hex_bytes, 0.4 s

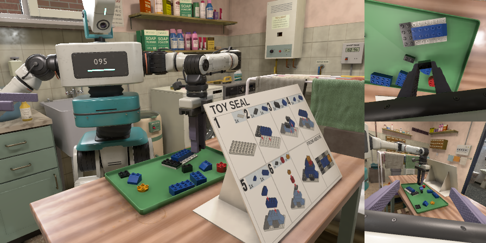R -443 101 667, 99 7 13, 13 0 -99, 128. L 42 283 754, 1 100 -1, 59 0 81, 30. Base. Camera 358, -1 25 97, 100 4 0

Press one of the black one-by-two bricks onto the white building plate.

800800800800800800000A2291990880F7FE82FFDB800800800
